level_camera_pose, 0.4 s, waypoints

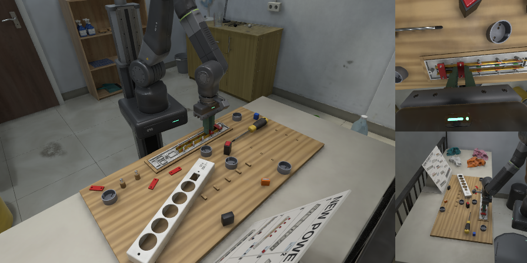R 26 511 737, 0 100 0, -76 0 -65, 15. Base. Camera 556, -2 58 82, 100 3 0
R507628434500600500424500435015 B500500500

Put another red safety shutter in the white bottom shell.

R507628434500600500424500435030
